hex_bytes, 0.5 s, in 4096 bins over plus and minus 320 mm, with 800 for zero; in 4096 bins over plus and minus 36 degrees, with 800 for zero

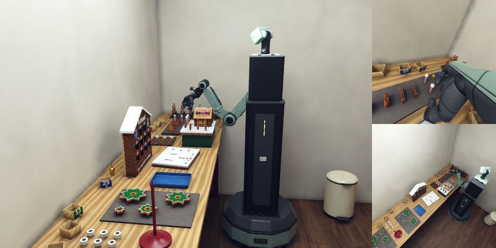R -12 615 2580, -28 94 -17, -51 1 86, 26, tips 22 25 129, 22 88 130, 8 52 90, -13 49 80. Base. Camera 1611, -1 28 96, 100 2 0

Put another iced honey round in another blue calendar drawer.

64060790F81D6FE73FC5B800800800800800800800800800800800800800800800
